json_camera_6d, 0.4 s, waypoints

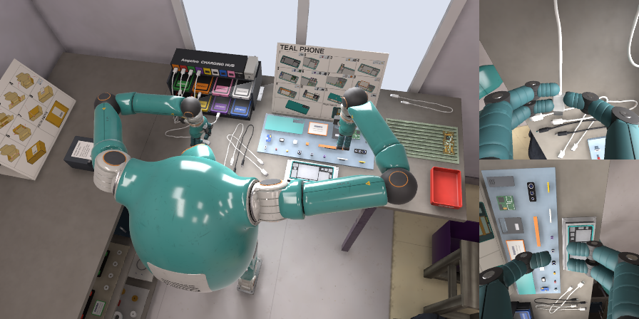R 362 -68 1310, 9 47 88, -21 87 -45, 18, tips 0 -18 129, 12 17 130, -12 17 131. L -142 -71 1506, 12 48 87, 51 -78 36, 7, tips 0 14 129, 12 -8 130, -12 -13 130. Base. Camera 1348, -9 -47 -88
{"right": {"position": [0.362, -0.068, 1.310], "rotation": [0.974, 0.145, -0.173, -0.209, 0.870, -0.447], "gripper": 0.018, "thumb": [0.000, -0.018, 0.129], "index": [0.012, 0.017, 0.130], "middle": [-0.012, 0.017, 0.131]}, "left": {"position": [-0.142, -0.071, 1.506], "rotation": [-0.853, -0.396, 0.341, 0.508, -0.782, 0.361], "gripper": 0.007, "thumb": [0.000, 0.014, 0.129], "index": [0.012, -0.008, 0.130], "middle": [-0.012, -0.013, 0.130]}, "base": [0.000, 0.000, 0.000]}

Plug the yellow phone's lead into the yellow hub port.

{"right": {"position": [0.362, -0.068, 1.310], "rotation": [0.974, 0.145, -0.173, -0.209, 0.870, -0.447], "gripper": 0.017, "thumb": [0.000, -0.019, 0.129], "index": [0.012, 0.017, 0.130], "middle": [-0.012, 0.018, 0.131]}, "left": {"position": [-0.138, -0.148, 1.467], "rotation": [-0.994, 0.074, 0.076, -0.032, -0.893, 0.448], "gripper": 0.000, "thumb": [0.000, 0.002, 0.122], "index": [0.012, 0.002, 0.125], "middle": [-0.012, -0.002, 0.125]}, "base": [0.000, 0.000, 0.000]}
